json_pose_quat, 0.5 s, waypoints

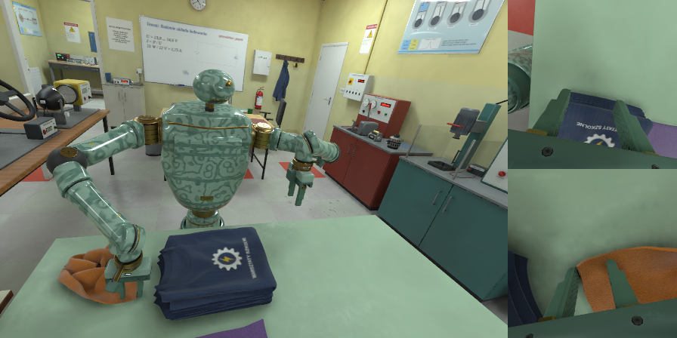R 520 -246 794, 1 -4 -100, 0 -100 4, 35. L 406 292 1040, 0 0 -100, 100 1 0, 55. Base. Camera 1041 -88 1459, -87 28 -41, 25 96 13
{"right": {"position": [0.520, -0.246, 0.794], "rotation": [0.019, 1.000, -0.001, 0.004], "gripper": 0.035}, "left": {"position": [0.406, 0.292, 1.040], "rotation": [0.001, 0.703, 0.711, 0.001], "gripper": 0.055}, "base": [0.000, 0.000, 0.000]}

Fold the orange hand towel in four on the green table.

{"right": {"position": [0.519, -0.251, 0.792], "rotation": [0.018, 1.000, -0.001, 0.003], "gripper": 0.016}, "left": {"position": [0.407, 0.291, 1.040], "rotation": [-0.001, 0.704, 0.710, 0.001]}}
